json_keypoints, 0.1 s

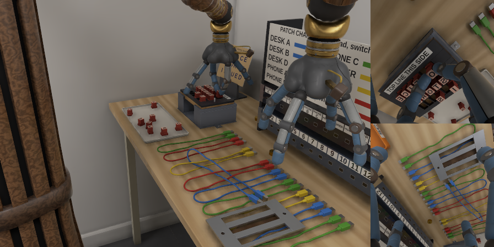R 359 -498 217, 0 0 -100, 0 100 0, 195, tips 0 -110 179, 109 0 179, 0 109 179, -109 0 179. L 671 20 123, -1 -3 -100, -34 -94 4, 12, tips 0 15 179, 137 0 165, 0 -17 179, -137 0 164. Camera -273 -792 550, 62 66 -42, 73 -69 0
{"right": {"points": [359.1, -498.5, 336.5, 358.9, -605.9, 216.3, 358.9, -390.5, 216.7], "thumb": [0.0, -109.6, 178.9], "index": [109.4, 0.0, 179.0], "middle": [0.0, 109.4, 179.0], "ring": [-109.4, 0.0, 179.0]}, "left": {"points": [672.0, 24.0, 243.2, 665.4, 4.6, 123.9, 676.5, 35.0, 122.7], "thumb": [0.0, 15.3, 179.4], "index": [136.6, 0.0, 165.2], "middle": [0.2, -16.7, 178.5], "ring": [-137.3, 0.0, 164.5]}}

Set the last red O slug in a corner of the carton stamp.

{"right": {"points": [359.1, -498.5, 336.4, 359.0, -606.1, 216.3, 359.0, -390.7, 216.5]}, "left": {"points": [672.4, 24.3, 235.7, 668.0, 10.8, 116.1, 674.8, 29.6, 115.4], "thumb": [0.0, 12.0, 177.4], "index": [137.2, 0.0, 164.5], "middle": [0.2, -12.2, 176.2], "ring": [-137.0, 0.0, 164.7]}}
